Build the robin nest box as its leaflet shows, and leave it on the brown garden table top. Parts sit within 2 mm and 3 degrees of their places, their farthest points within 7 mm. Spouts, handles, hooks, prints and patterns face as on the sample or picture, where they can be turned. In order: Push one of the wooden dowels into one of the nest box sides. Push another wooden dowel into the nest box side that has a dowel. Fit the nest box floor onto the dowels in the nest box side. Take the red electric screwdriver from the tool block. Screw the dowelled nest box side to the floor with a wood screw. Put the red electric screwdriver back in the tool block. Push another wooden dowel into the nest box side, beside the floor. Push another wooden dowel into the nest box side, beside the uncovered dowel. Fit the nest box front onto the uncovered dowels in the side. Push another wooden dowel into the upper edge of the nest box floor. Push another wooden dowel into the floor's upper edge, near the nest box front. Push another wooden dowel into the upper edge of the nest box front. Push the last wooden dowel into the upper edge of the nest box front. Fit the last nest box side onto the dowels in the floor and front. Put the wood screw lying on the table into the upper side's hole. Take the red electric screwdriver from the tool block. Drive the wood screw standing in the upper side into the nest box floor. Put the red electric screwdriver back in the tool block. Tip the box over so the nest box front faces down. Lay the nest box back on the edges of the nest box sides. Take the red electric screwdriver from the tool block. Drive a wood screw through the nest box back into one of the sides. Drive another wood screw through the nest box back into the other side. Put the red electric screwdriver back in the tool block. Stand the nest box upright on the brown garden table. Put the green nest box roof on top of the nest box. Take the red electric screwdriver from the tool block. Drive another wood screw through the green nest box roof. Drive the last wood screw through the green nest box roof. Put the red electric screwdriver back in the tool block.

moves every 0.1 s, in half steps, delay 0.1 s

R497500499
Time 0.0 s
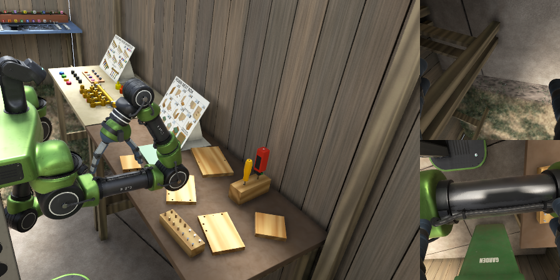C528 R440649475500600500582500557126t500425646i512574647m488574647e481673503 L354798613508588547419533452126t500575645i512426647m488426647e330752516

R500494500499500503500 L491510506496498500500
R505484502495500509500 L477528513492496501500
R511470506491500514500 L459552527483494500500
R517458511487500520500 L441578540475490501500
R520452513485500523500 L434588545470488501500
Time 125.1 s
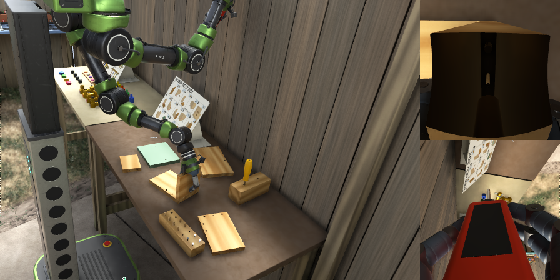C528 R508568656461585535436502423035t500473644i512525645m488525646e486593589 L499719545502600500568499427013t500513644i512482647m488484647e409648594

Lt500503500i500497500m500497500
Lt500503500i500497500m500497500
Lt500510501i500493500m500492500
Li500495500
Lm500495500
Lt500503500i500499499
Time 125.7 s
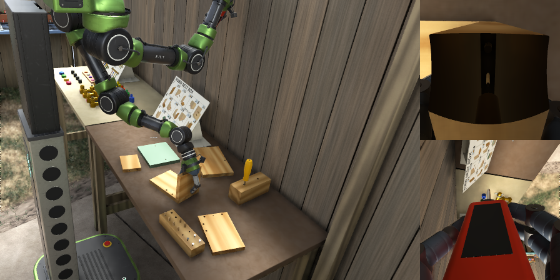C528 R508568656461585535436502423035t500473644i512525645m488525646e486593589 L499719545502600500568499427032t500524645i512475647m488475647e409648594

Lt500502500
hold
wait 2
L496480500
L496456500
L496420500
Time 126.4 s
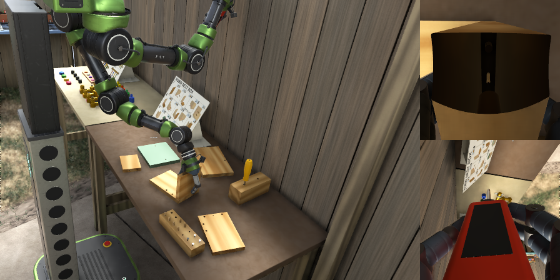C528 R508568656461585535436502423035t500473644i512525645m488525646e486593589 L499718545502600501568499427035t500527645i512474646m488474647e409648594

R497500497 L496392500
R508512486496506501500 L496374500
R521528470493514505500 L494368502499500498500
R540550450487526510500 L486382508
R555570431483534511500 L475404518496502495500
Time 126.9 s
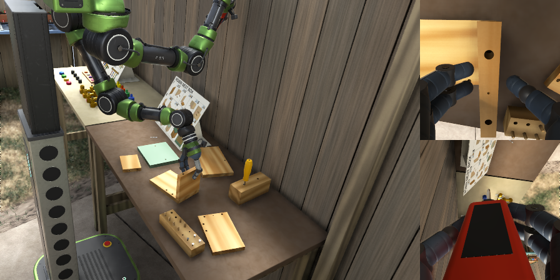C528 R510570653461585535433500426035t500473644i512525645m488525646e486594588 L499697545503600500568498427035t500527645i512474646m488474647e407649595

R567584420481542512500 L457440532493506492500
R574590415483546511500 L439472548491508488500
R576592414482548509500 L419508562488510485500
R576592414483548507500 L409534570486510482500
R576594414481550505500 L412552567487510484500
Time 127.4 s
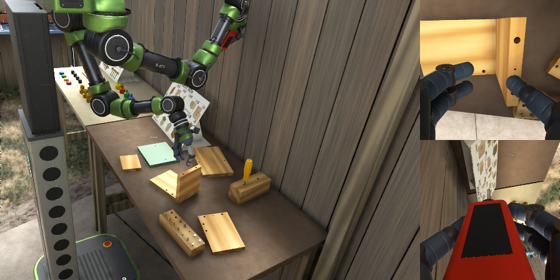C528 R525587639464586536416487448035t500473644i512525645m488525646e490605579 L490689552510599495564490424035t500527645i512474646m488474647e398655600

R575594412480550504500 L424558558488510485500
R573596411476550505500 L441556542491508488500
R571598408475548503500 L459548531
R569598406474548504500 L475532518496502495500
R567598407474548504500
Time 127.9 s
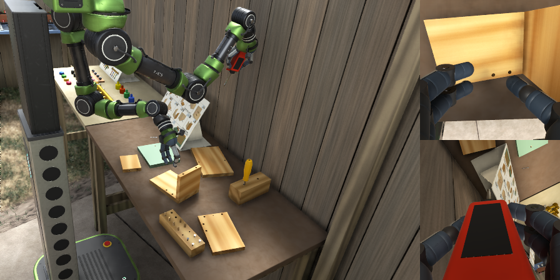C528 R540606622473590534404479480035t500473644i512525645m488525646e491616569 L477699561518598487559479422035t500527645i512474646m488474647e377662611

R567598409473550502500 L493506503
R566598412474550499500
R566598412473550498500
R566598410473548496500
R563598409473548496500
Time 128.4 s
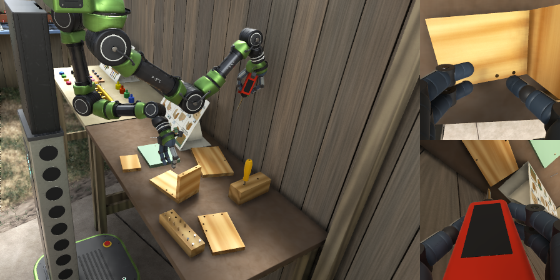C528 R554625605482595526404477516035t500473644i512525645m488525646e490623562 L476701562518597486559478422035t500527645i512474646m488474647e375662612

R562598407474548495500
R558600406474550495500
R553602404476550492500
R548602404476548492500m500467486
R541602402477548492500
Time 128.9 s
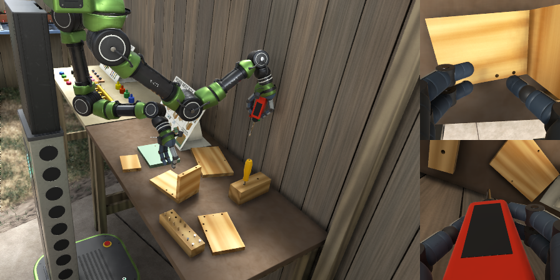C528 R568648585492599513416486552035t500473644i512525645m488525646e488630554 L476701562518597487559478422035t500527645i512474646m488474647e375662612

R536602400479548491500
R530602400479546491500
R524596413484540491500
R516588431486532492500
R508576456
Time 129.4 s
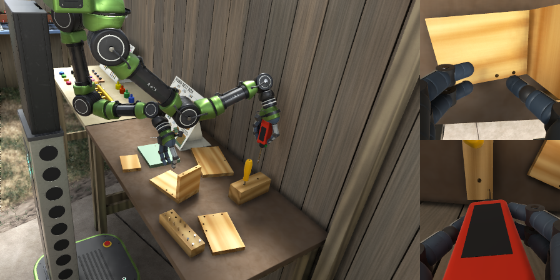C528 R575666569498600503433497574035t500473644i512525645m488525646e487633550 L476701562518597487559478422035t500527645i512474646m488474647e375662612

R502560478
R497538493
hold
R496504500
hold
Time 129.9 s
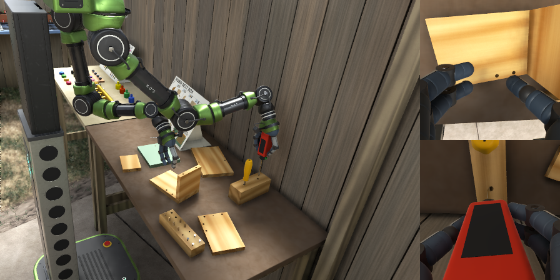C528 R576676565500600500438500578035t500473644i512525645m488525646e485635547 L476701562518597487559478422035t500527645i512474646m488474647e375662612

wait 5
R499494503
hold
hold
R496494501
hold
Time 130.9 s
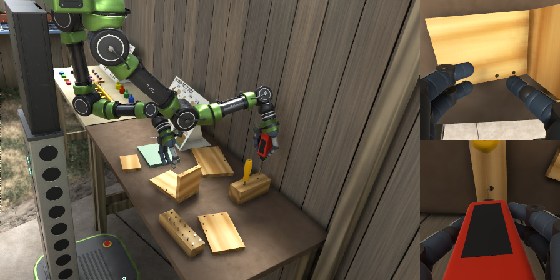C528 R576676565500600500437500578035t500473644i512525645m488525646e485635547 L476701562518597487559478422035t500527645i512474646m488474647e375662612

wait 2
R494502500502500499500
R494510500503502497500
R492516501505502496500
R492518501505500496500
R492518501
